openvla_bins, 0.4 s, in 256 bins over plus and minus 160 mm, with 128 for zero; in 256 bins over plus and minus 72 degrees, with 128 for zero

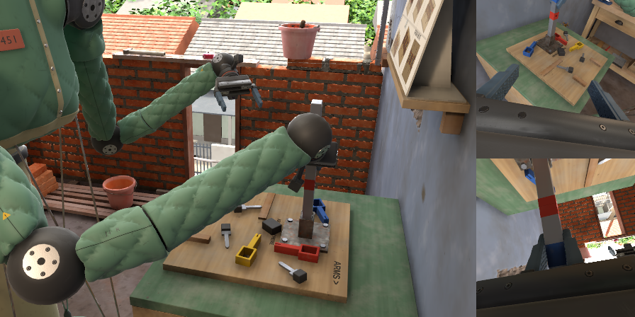R 175 14 1006, 19 28 94, -97 -11 23, 24. L 12 -170 1334, 30 74 -61, -95 14 -29, 110. Camera 652, 1 -91 -42

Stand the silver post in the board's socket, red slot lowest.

128 152 139 128 128 128 2 128 128 128 128 128 128 255
